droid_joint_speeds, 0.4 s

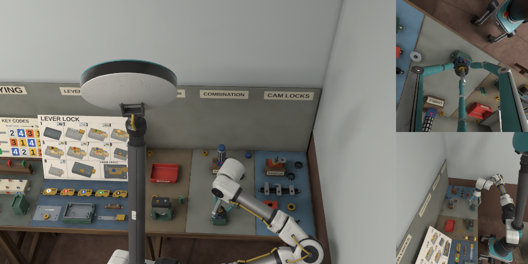R joints 141 67 -82 135 123 -97 -27, 489 -209 90, 7 14 -99, -19 97 13, 47, tips 0 -30 200, 26 15 200, -26 15 200. Torso joints 107. Base. Camera -489 -403 1668, 64 18 -74, 23 -97 -3

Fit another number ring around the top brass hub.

[-0.06, 0.18, 0.04, 0.08, -0.04, 0.17, -0.09, 0.73, 0.000, 0.000, 0.000, 0.000, 0.000, 0.000, 0.000, 0.000, 0.000, 0.000, 0.000, 0.000, 0.000]
